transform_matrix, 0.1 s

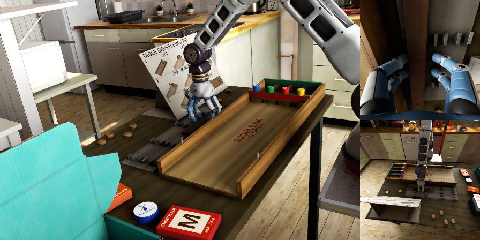R 873 -56 26, -1 0 -100, 100 -5 -1, 49, tips 18 -32 147, 18 33 147, -18 33 147, -18 -33 146. Base. Camera 227 961 543, 55 -74 -39, -82 -55 -12
matrix: 0.049 0.999 -0.006 0.873 0.999 -0.049 -0.001 -0.056 -0.002 -0.006 -1.000 0.026; gripper: 0.049; thumb: 0.018 -0.032 0.147; index: 0.018 0.033 0.147; middle: -0.018 0.033 0.147; ring: -0.018 -0.033 0.146
base: 0.000 0.000 0.000

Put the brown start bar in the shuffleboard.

matrix: 0.049 0.999 -0.005 0.871 0.999 -0.049 -0.001 -0.056 -0.002 -0.005 -1.000 0.027; gripper: 0.040; thumb: 0.018 -0.027 0.147; index: 0.018 0.028 0.147; middle: -0.018 0.028 0.147; ring: -0.018 -0.028 0.146
